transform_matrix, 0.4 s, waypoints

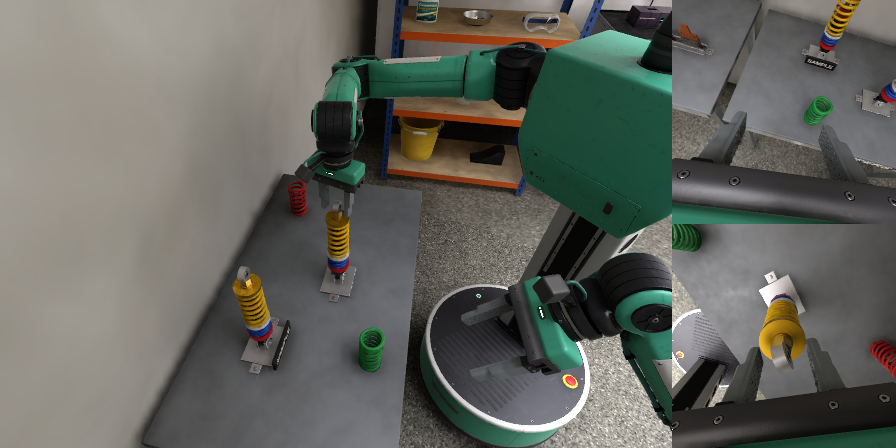R 552 -273 1029, 0 -1 -100, 49 -87 0, 46. L 567 135 1076, 57 -43 -70, -61 -79 0, 76. Base. Camera 871 259 1584, -37 -61 -70, -85 53 -2
right matrix: 0.873 0.488 0.001 0.552 0.488 -0.873 -0.005 -0.273 -0.002 0.005 -1.000 1.029; gripper: 0.046
left matrix: 0.559 -0.607 0.565 0.567 -0.426 -0.795 -0.432 0.135 0.711 0.000 -0.703 1.076; gripper: 0.076
base: 0.000 0.000 0.000

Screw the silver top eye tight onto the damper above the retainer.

right matrix: 0.871 0.492 0.007 0.551 0.492 -0.871 -0.008 -0.273 0.002 0.010 -1.000 1.042
left matrix: 0.558 -0.607 0.566 0.566 -0.427 -0.795 -0.432 0.135 0.712 0.000 -0.702 1.077
